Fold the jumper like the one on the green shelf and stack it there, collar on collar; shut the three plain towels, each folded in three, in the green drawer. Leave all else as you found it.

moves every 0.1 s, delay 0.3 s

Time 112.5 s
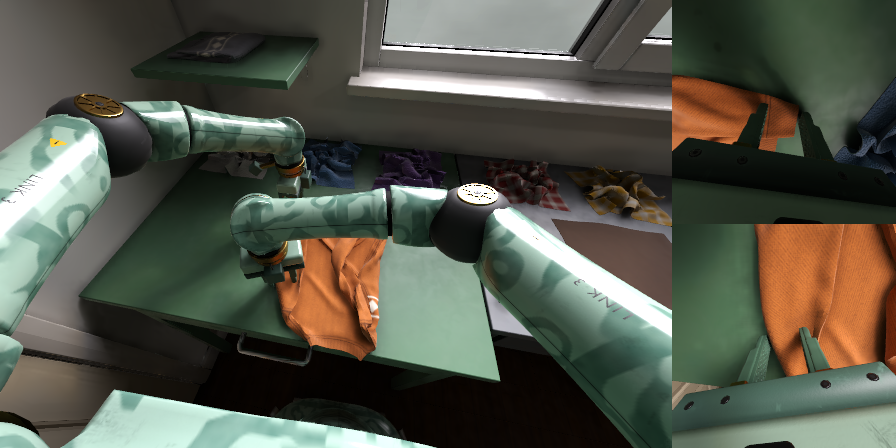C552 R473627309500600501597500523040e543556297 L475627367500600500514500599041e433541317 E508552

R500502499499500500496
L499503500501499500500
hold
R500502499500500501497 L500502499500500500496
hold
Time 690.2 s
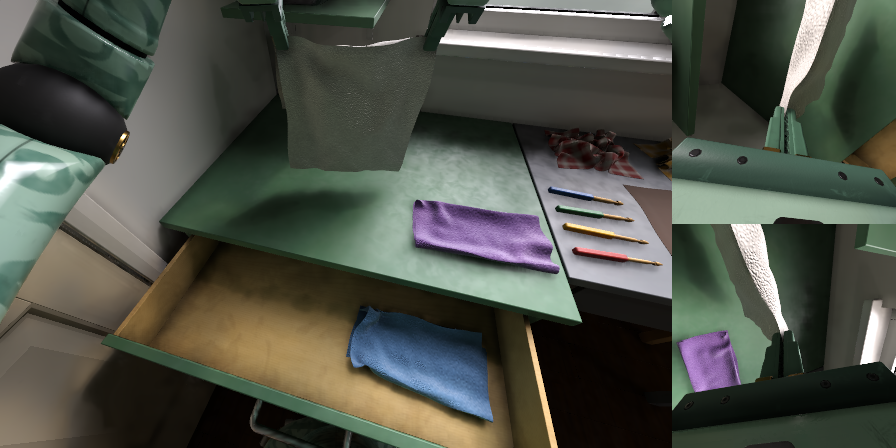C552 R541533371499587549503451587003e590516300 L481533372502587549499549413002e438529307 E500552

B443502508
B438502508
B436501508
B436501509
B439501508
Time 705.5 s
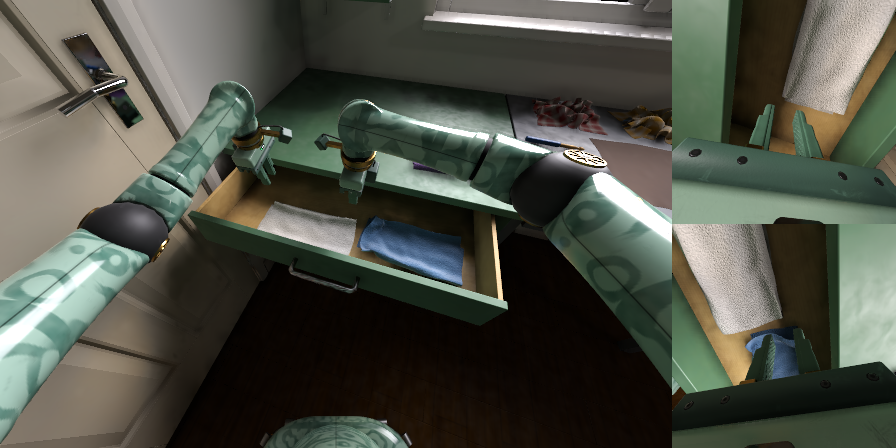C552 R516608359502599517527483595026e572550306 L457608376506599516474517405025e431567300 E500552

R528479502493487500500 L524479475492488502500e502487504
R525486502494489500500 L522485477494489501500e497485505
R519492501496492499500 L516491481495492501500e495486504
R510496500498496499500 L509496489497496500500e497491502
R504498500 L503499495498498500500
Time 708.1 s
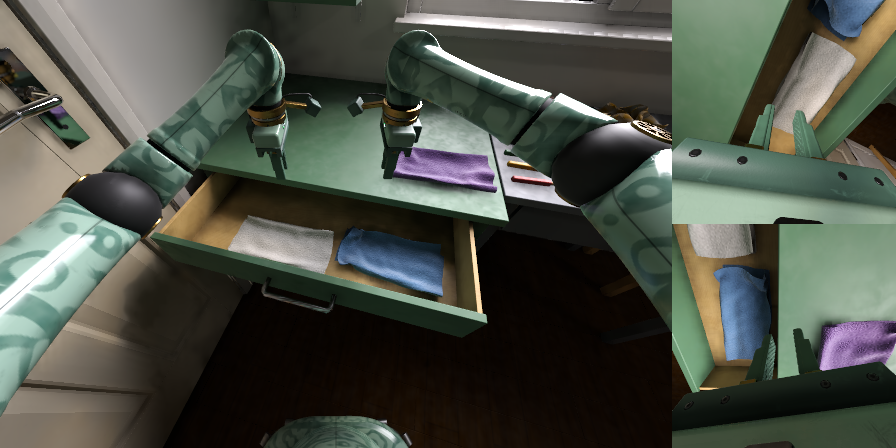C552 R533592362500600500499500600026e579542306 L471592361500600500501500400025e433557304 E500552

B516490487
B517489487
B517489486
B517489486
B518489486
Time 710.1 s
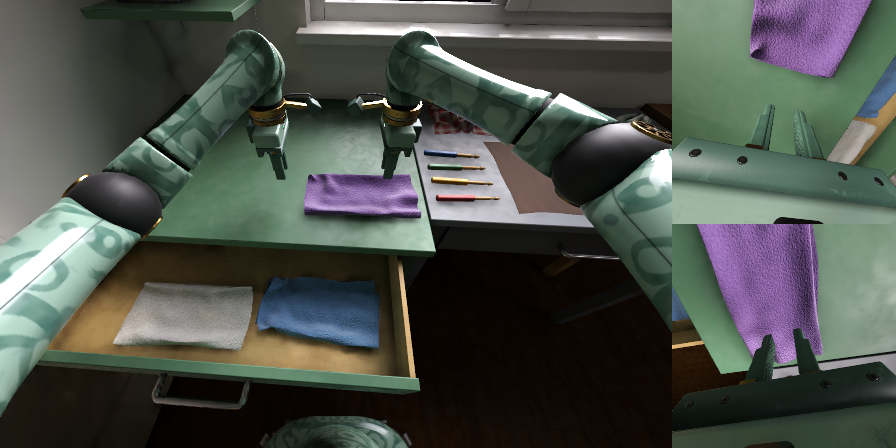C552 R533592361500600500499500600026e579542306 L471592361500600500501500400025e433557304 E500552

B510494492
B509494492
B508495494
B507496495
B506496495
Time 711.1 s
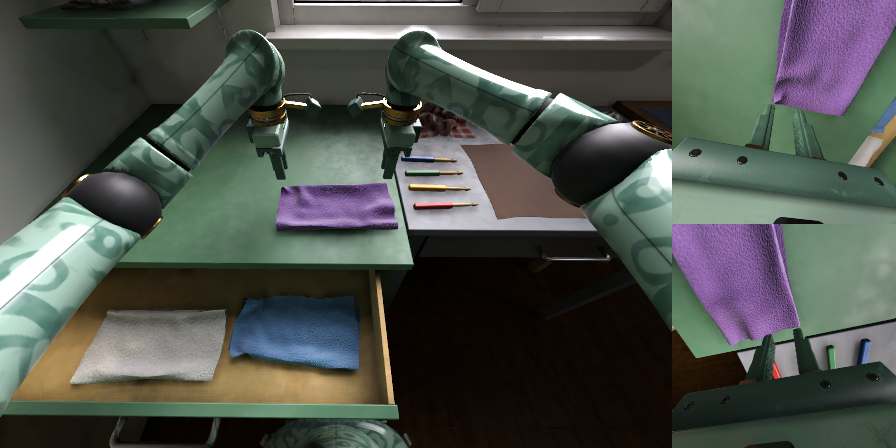C552 R532592361500600500499500600026e579542306 L471592361500600500501500400025e432557304 E500552

hold
hold
R499507503498499500500 L499507501498499500500
R498515506497498500500 L498515502497498500500
R496520508496498500500 L498520503496498500500
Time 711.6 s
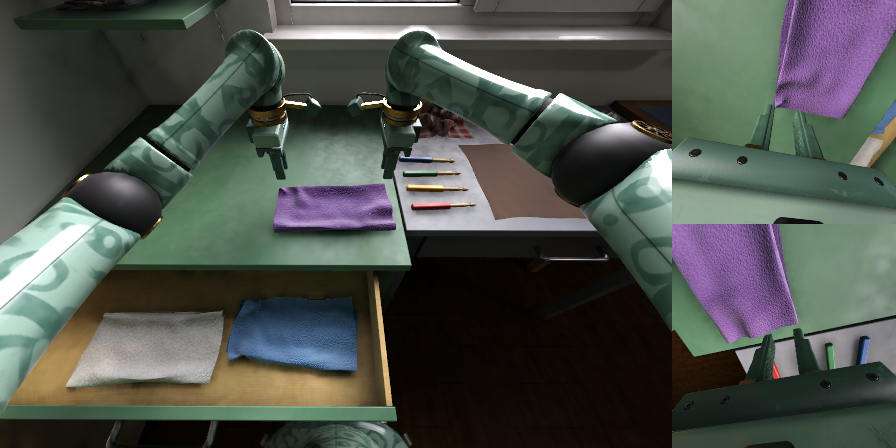C552 R532592361500600500499500600026e579542306 L471592361500600500501500400025e433557304 E500552

R496518507497498500500 L498518502497498500500
R498510504 L499510501498499500500
R500503501500499500500
hold
R500499499
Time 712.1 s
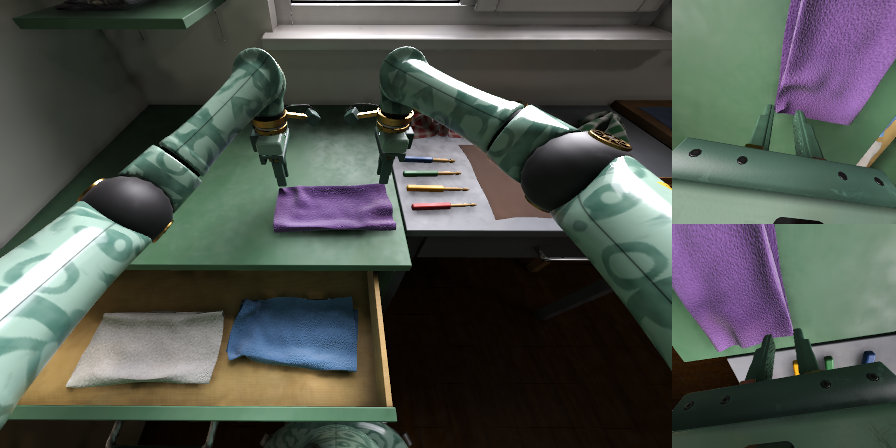C552 R531599365500600494497506600026e571546307 L470599362500600494504494400025e436559303 E500552

L500500499
R500501499 L500502499
R500504499 L500504499
R500507499500500499500 L500507499500499499500
R500509499 L500509499
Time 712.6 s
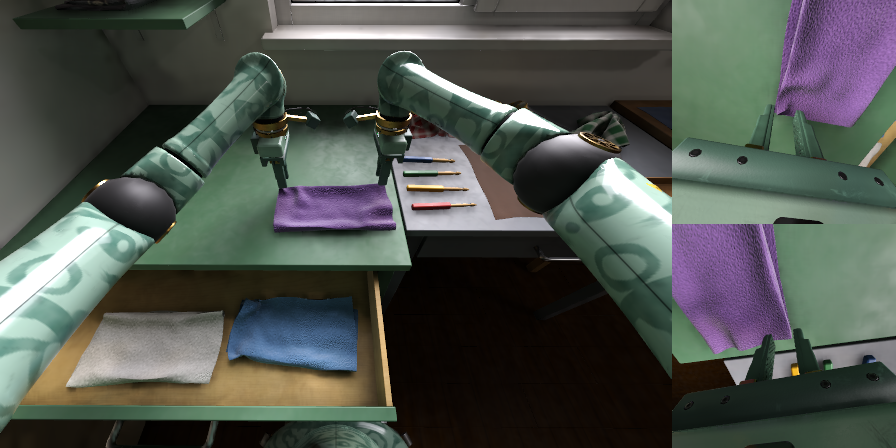C552 R531600365500600494496506600026e570546307 L470600362500600494504494400025e436559304 E500552

R500509499 L500509499
R500509499 L501509499
R500508500 L500508499
R500506500 L500506500
hold
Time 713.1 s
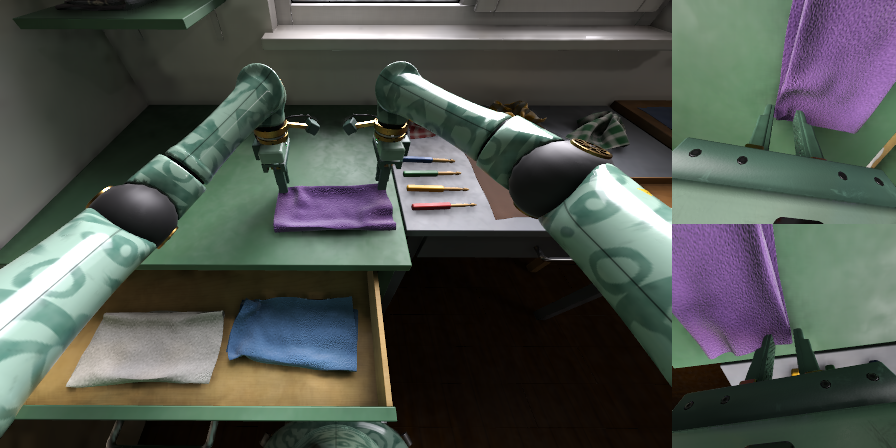C552 R531604365501600494496506600026e569548306 L470604362501600494505494400025e436562303 E500552

R500500499
L500499499
hold
hold
hold
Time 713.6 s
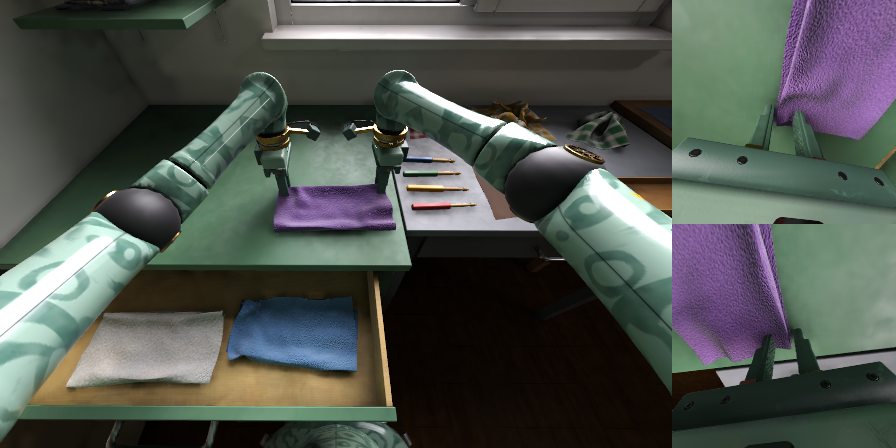C552 R531607365501600494496506600026e569550306 L470607362501600494504494400025e437563302 E500552

R500500499 L500500499
R500501499 L500501499
R500502499 L500502499
R500502500 L500502499
R500502499 L500502499
R500502499 L500502500
R500502499 L500502499
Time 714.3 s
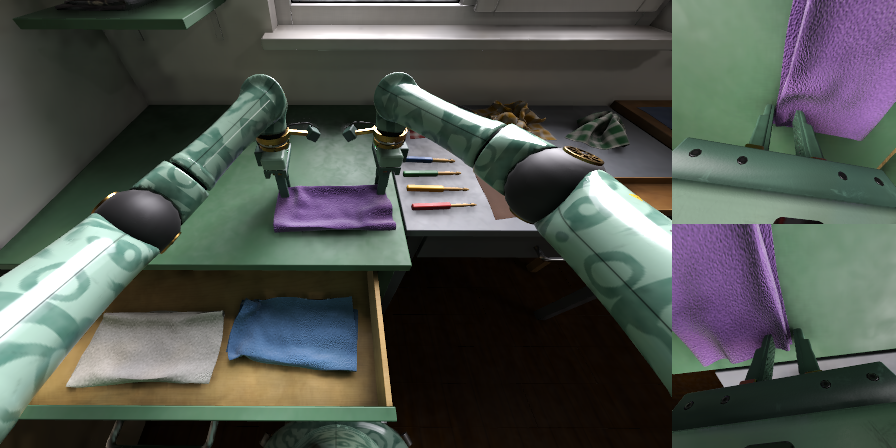C552 R531608365501600494496506600026e569550306 L470608362501600494504494400025e437564302 E500552

R500502499 L500502499
hold
hold
L500501499500500500497
R500502499
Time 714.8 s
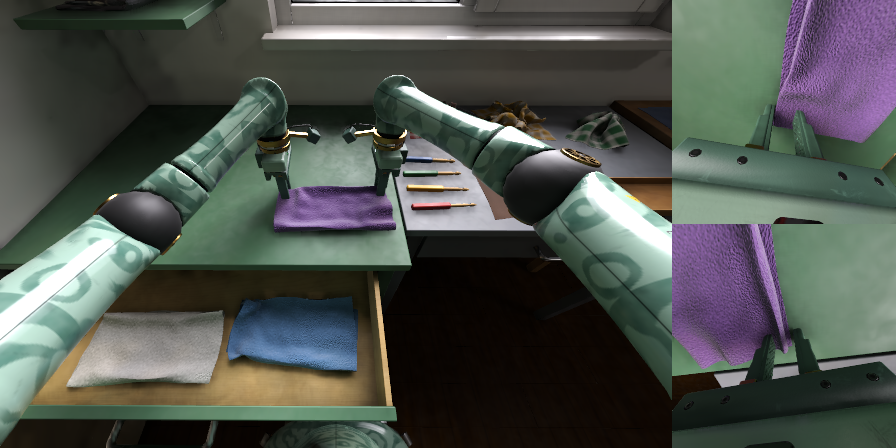C552 R531609365501600494496506600025e569551306 L470609362501600494504494400025e437564302 E500552

R500502498500501500496 L500502499500500501497
L500502498
R500502498500500500495 L500502498500500500497
R500502498 L499502498
R500502498500500500497 L499502498500500500497
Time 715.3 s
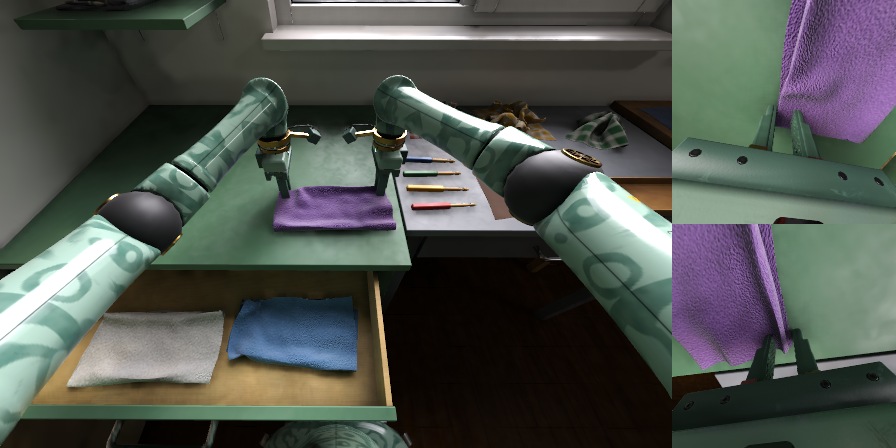C552 R531609365501600494497506600021e569551306 L470609362500600494504494400020e437564302 E500552

hold
R501502498500500500497 L500503498500500500496
hold
R500503498500500500494 L500502497500500500493
R500502498499500500494 L500502497500500500493
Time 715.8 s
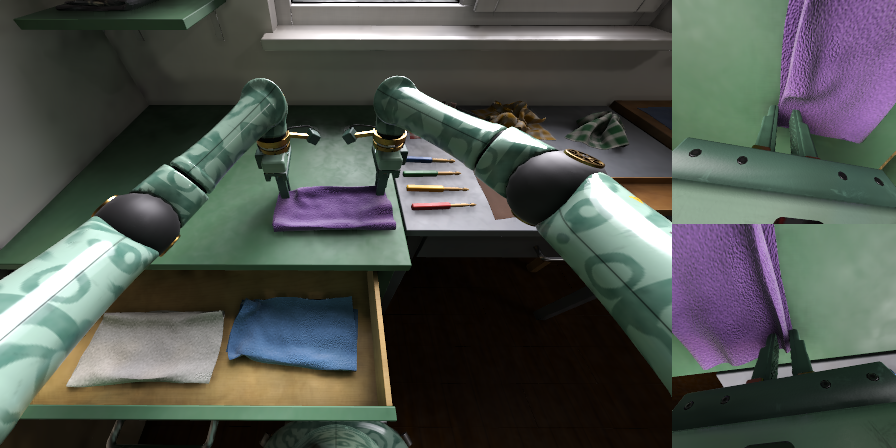C552 R531609364501600494496506600013e570551306 L470609361501600494504494400014e436565302 E500552

R500502497 L499504497
hold
L499503498
hold
L499502499
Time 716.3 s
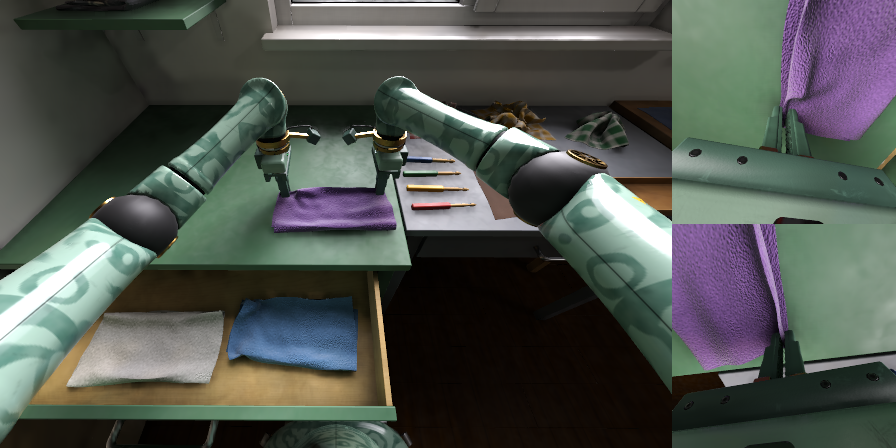C552 R531609363500600494496506600005e570551306 L471608361501600495504495400007e435565302 E500552

R501503499
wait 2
R501497499502500500500 L499498499501500501500
R501490499504500500500 L498492498503500501500
R501480497506500500495 L498483497505500501500
R500473495507500501500 L499476496507500501500
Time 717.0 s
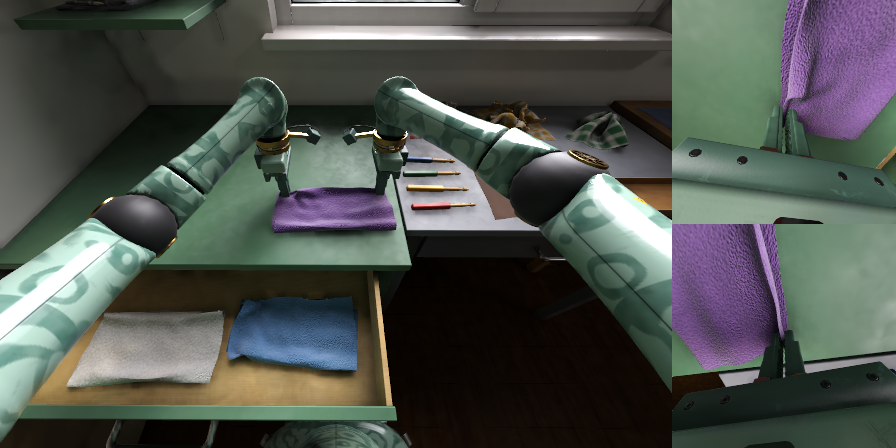C552 R531609363500600494496506600005e572551306 L471608360501600495504495400006e434565302 E500552

R500471493507500501500 L499473494507500500495
R500472492506500501500 L500473493506501500500
R500472492506500501500 L500472493506501500500
R501472492506501501500 L500471493506500499500
R500472493506501501500 L500471494506500499500
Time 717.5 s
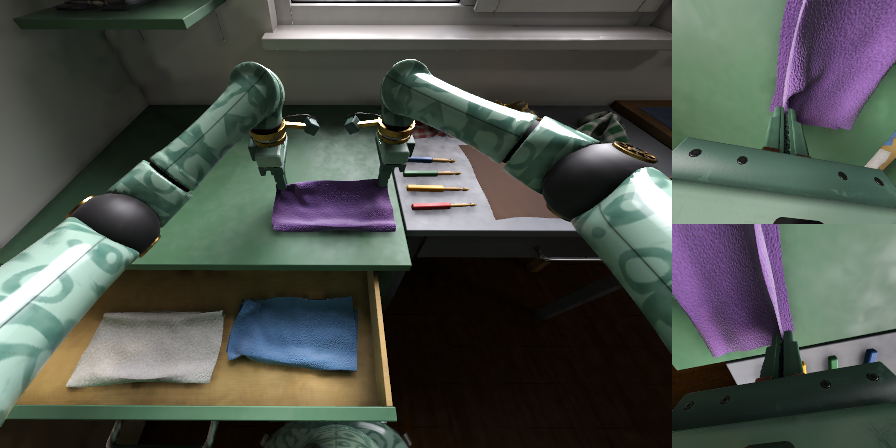C552 R531599361499600505496495600002e580547305 L470599359500600505504505400003e428564301 E500552

R499473495506500500500 L500471496506501500500
R500472497506500500500 L500472498505501500500e495487502
R500471498505501500500 L500471498505500500500
R501471498505501500500 L500471499506500500500
R500472499506500500500 L500472500506500500500e492478502
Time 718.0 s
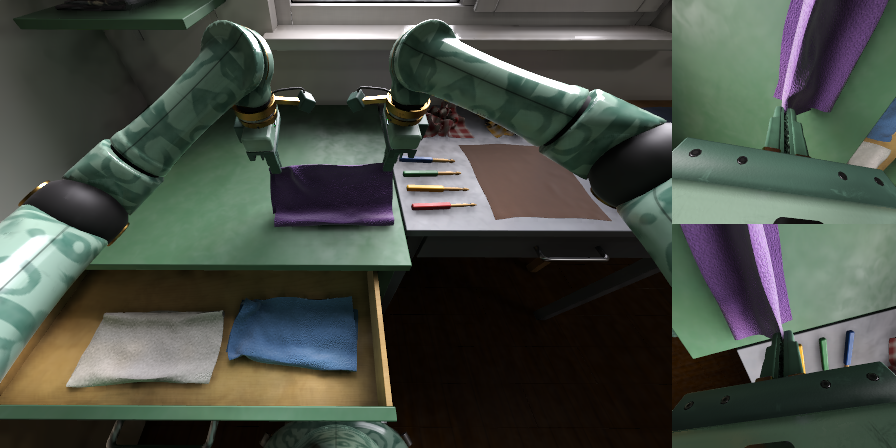C552 R531584358498599517497483599002e588540304 L470584356500599516503516401003e421557301 E500552

R500477499505500500500 L500477500505500500500e493480501
R500483499503500500500 L500483500503500500500
R500491500 L500491499
R500497500
L500499500
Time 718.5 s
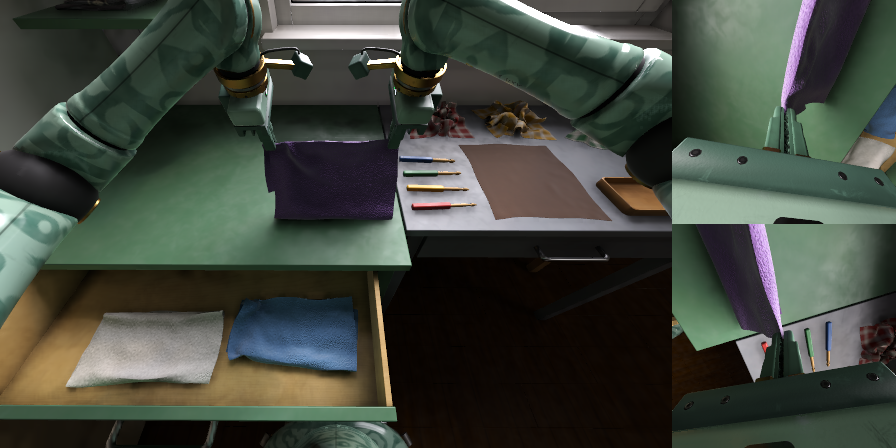C552 R531569357498596527498473596002e591532303 L470569356500596527503527404003e418546302 E500552

hold
hold
hold
hold
hold
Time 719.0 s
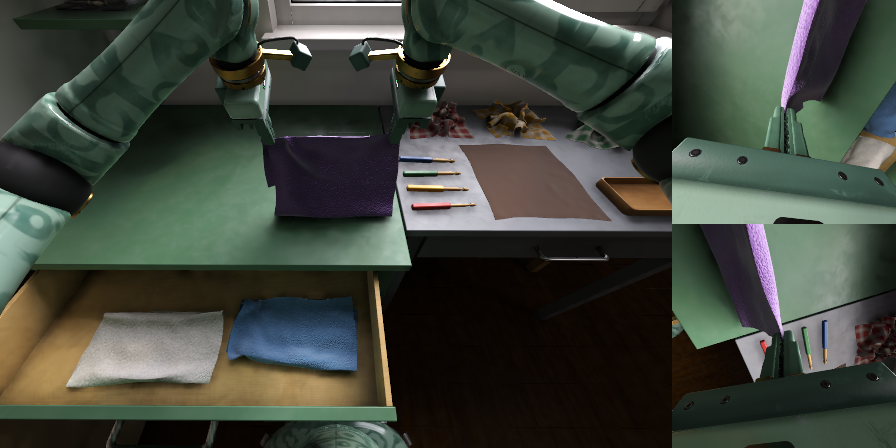C552 R531567357498596527498473596002e591531303 L470567356501596527503527404003e418546302 E500552

hold
hold
hold
hold
hold
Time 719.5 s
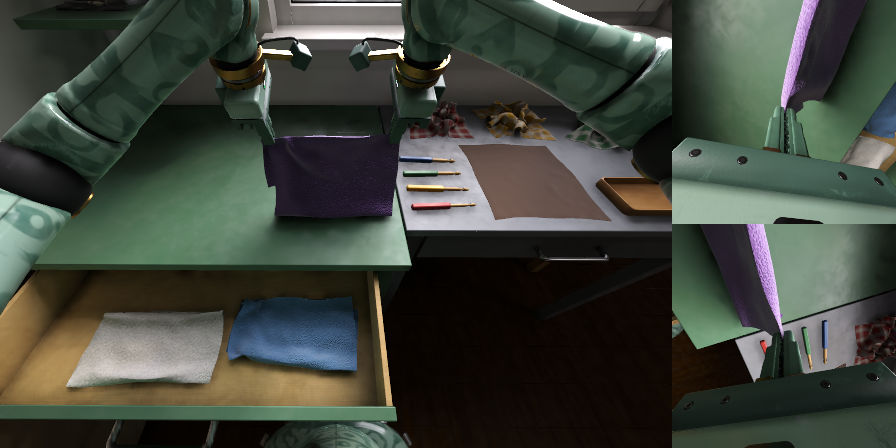C552 R531567357498596527498473596002e591531303 L470567356501596527503527404003e418546302 E500552

hold
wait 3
R500498500 L500499499501501500500
R500493501502501500500 L500493501502501500500
R500487502503501501500 L500486503503500500500
R500479503504500501500 L501478504504500500500
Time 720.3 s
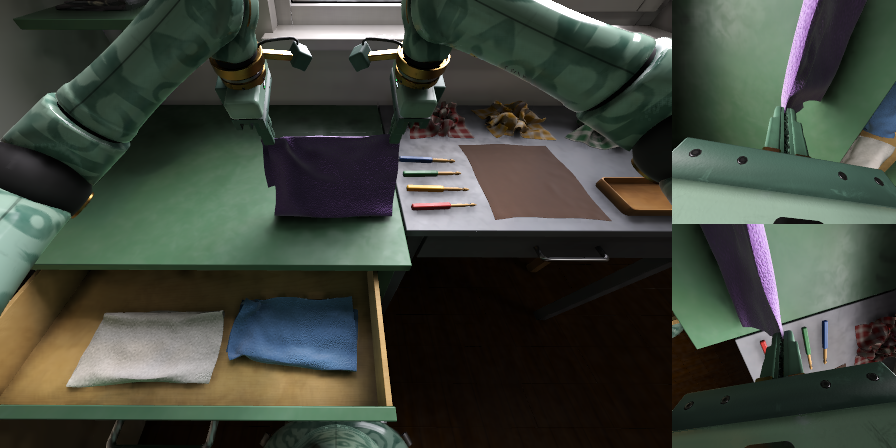C552 R531567357498596527498473596002e590531303 L470567356501596527503527404003e418546302 E500552

R501473505505500500500 L501473506506500500500
R501470507506501500500 L501470507507501500500
R500470507507501500500 L501470508506501500500
R500470508507500500500 L501470509506501500500e508488503
R501471508506500500500 L501471509506500500500e509490503
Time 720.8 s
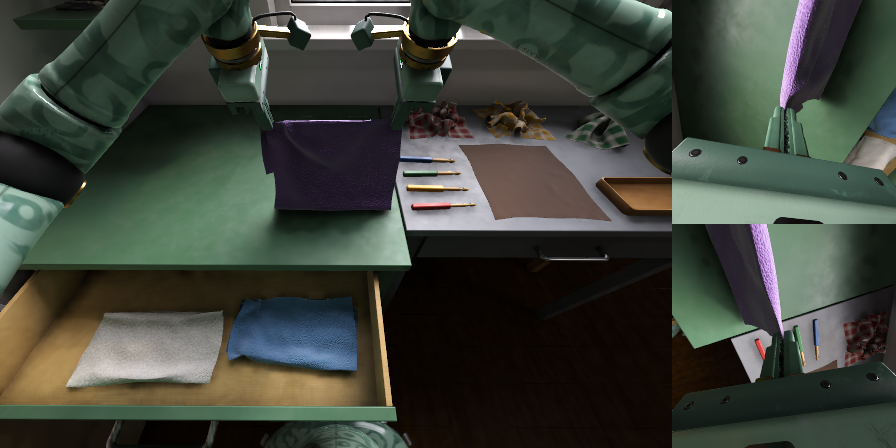C552 R531559359498595532499468595002e590527302 L470559358501595533502533406003e418541303 E500552

R501471509506501500500 L501471509506500500500
R501471509506501500500 L501471510506500500500
R500471509506500500500 L501471510506500500500
R501472510505500500500 L501473510506500500500
R501477509504501500500 L501478509505500500500
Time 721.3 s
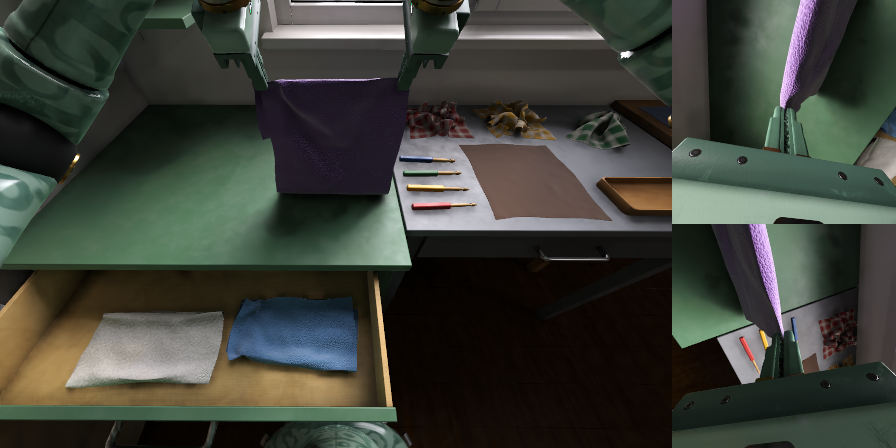C552 R532542364498590544500456590002e587518301 L471541364501590543501543410003e423532304 E500552

R500483506504501500500 L500483507504500500500
R500491503 L500491503
hold
hold
hold
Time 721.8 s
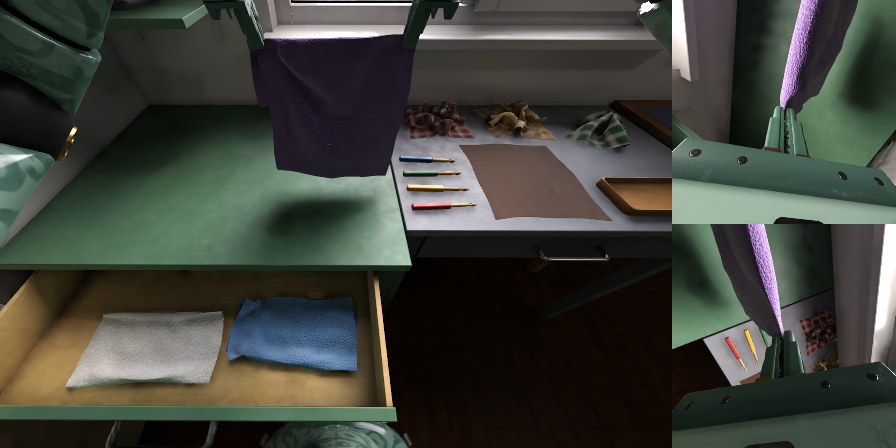C552 R532531369498587550501450587002e584514301 L471531369501587550501550413003e427527305 E500552

hold
B499501501
B494504505
B485509511
B474515518
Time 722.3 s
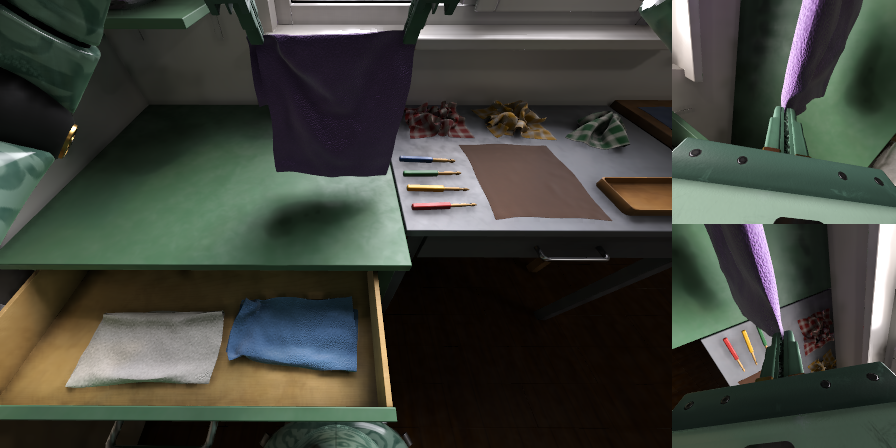C552 R532530369498586550501450586002e584514301 L471530369501586551501551414003e427527305 E500552

B465520525
B458525531
B453528535
B447530538
B446530540
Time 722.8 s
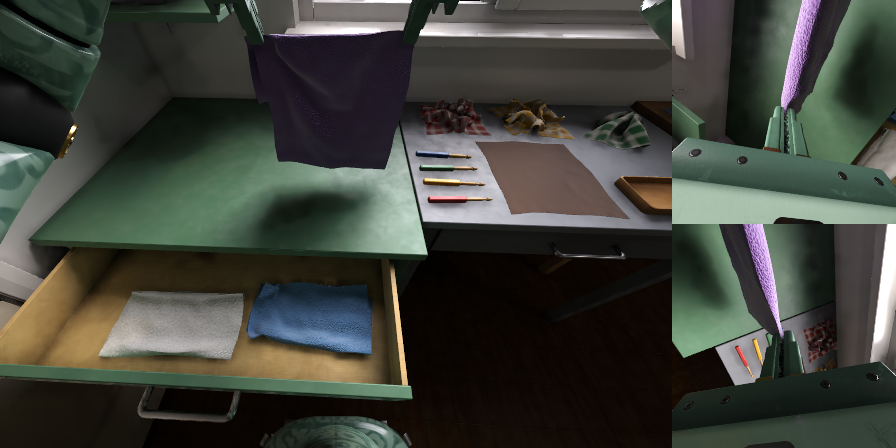C552 R532530369498586550501450587002e584514301 L471530369501586550501550414003e427527304 E500552

B445531540
B447530538
B451528536
B457525532
L501499500 B465521526
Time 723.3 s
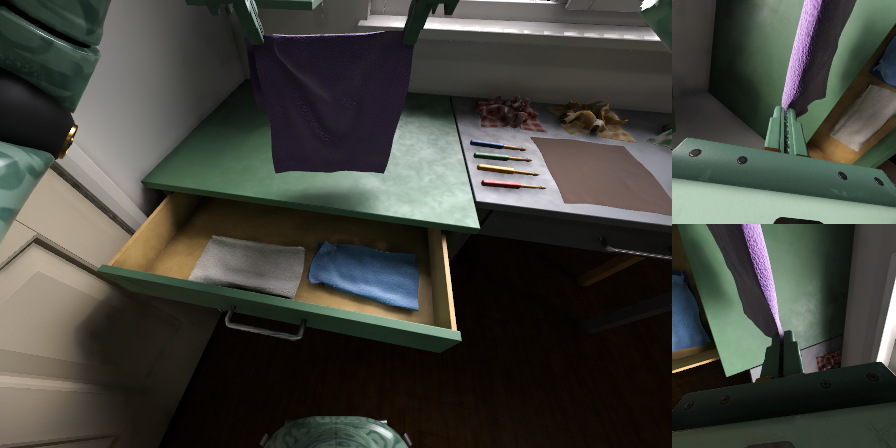C552 R532530369499586550501450586002e584514301 L471530369501586551501551414003e427527305 E500552

B473516519
R502500501500499501500 B483510512
B493504506
R502501501
hold
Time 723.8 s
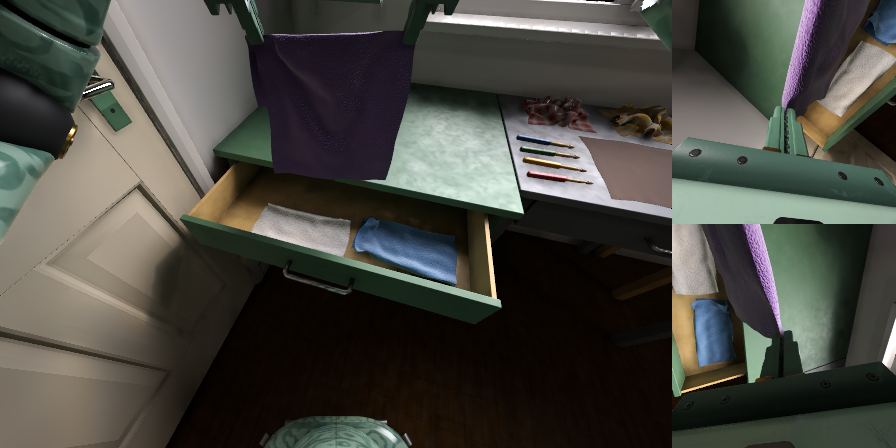C552 R532530369499586551501449586002e585514302 L471530369501586551501551414003e428527305 E500552

hold
hold
hold
hold
hold
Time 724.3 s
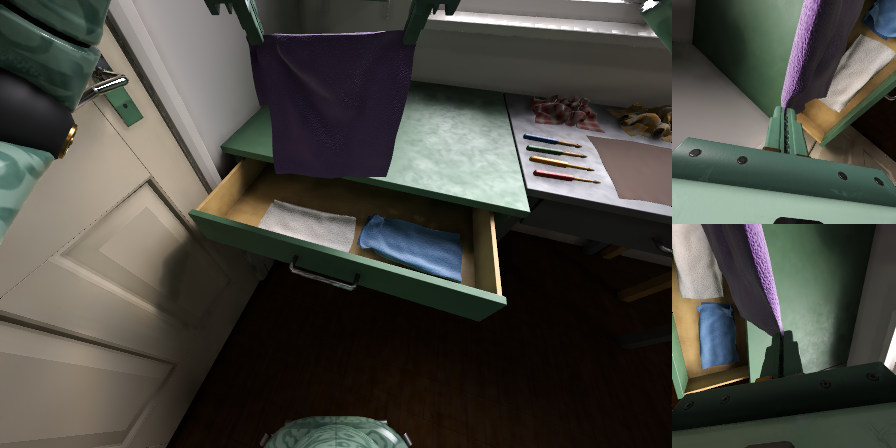C552 R532530369498586550501450586002e584514301 L471530369501586551501551414003e427527305 E500552

hold
hold
hold
hold
hold
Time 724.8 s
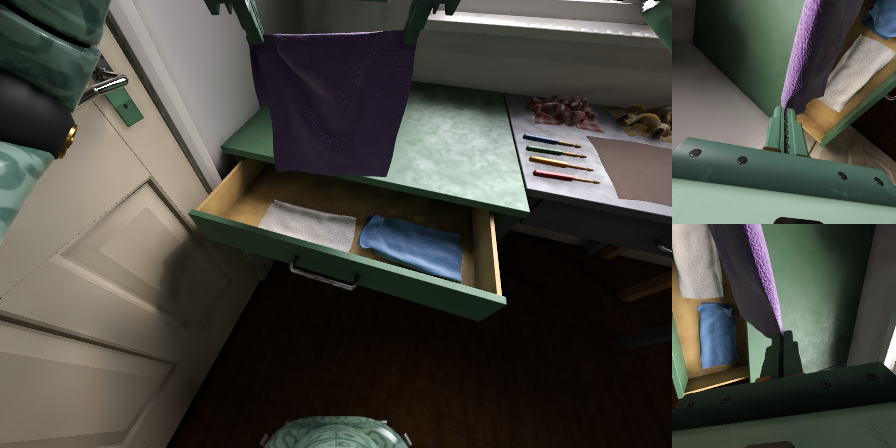C552 R532530369498586550501450586002e584514301 L471530369501586551501551414003e427527305 E500552

hold
hold
hold
hold
hold
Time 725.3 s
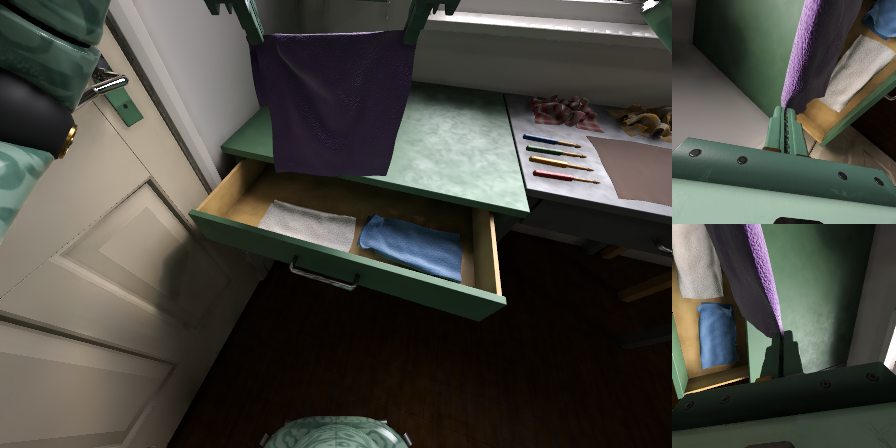C552 R532530369498586550501450586002e584514301 L471530369501586551501551414003e427527305 E500552

hold
hold
hold
hold
hold
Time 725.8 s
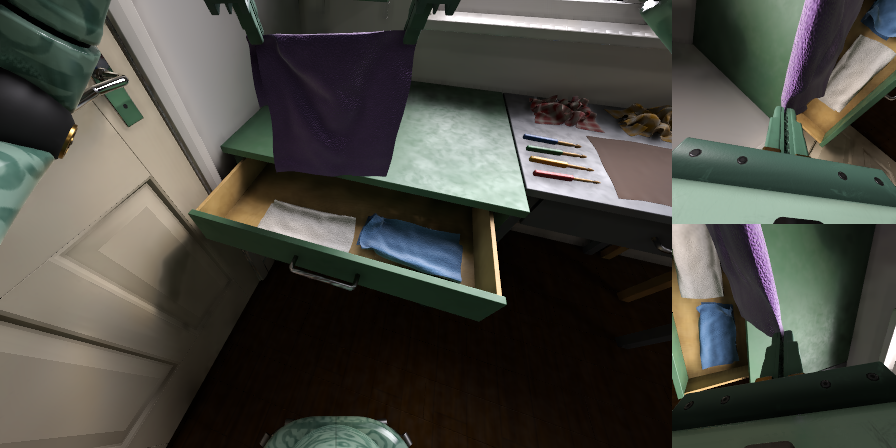C552 R532530369498586550501450586002e584514301 L471530369501586551501551414003e427527305 E500552

hold
hold
hold
hold
R496503498499502500500 L496503503499502500500
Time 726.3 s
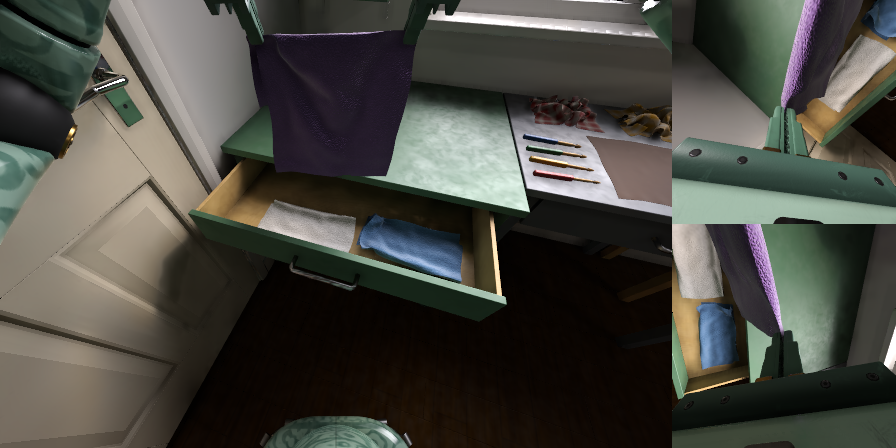C552 R532530369498586550501450586002e584514301 L471530369501586551501551414003e427527305 E500552

R491507496499505500500 L492507508499505500500
R485511495498507500500 L487512513498507500500
R482515494497509500500 L484515516497509500500
R484517494496510500500 L485518515497509500500
R486519495496509500500 L488520513497509500500
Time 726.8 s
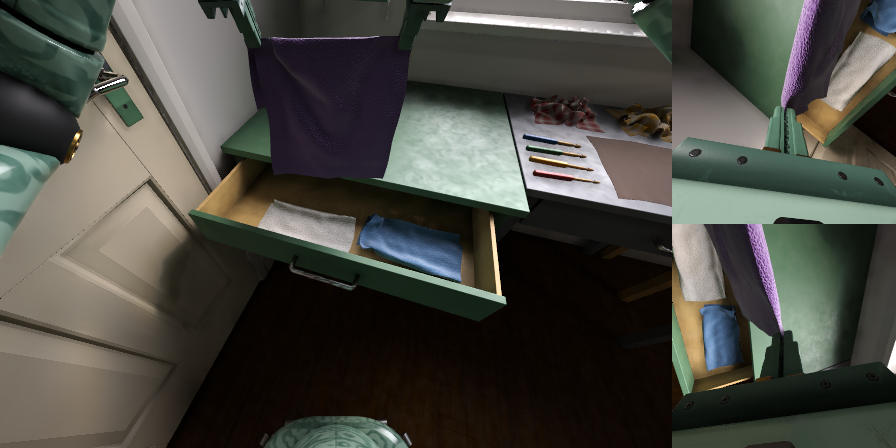C552 R529532368500587550505451587002e583514301 L469532371504587549497549413003e427529305 E500552

R488520496496507500500 L490521511497507501500
R488521496496505501500 L491523510497506501500
R489522496497505501500 L492525510497505501500
R491523497497505501500 L493526509497504501500
R492525497496504501500 L495529507497505501500
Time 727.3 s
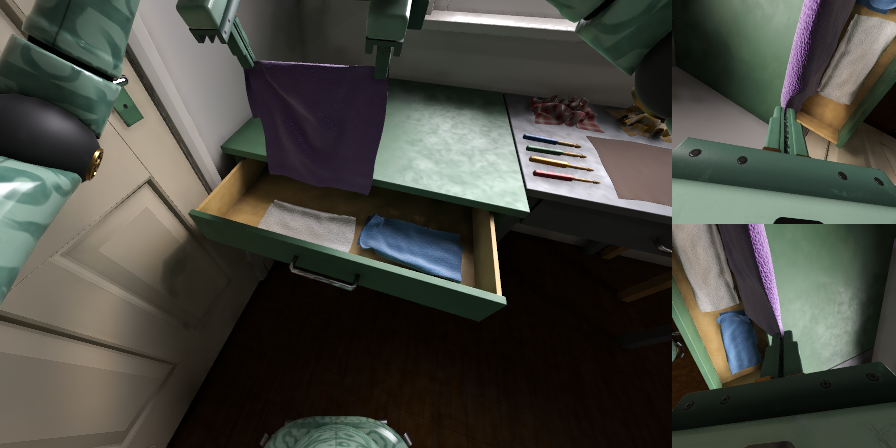C552 R522543366507590543519457588002e575515303 L462543379510590542483543411003e427535305 E500552

R493525498496504501500 L496529505497505501500
R495521499497504501500 L497525503498504501500
R497515499498503501500 L499518502499503501500
R499508498 L500509500499501500500
L500502499
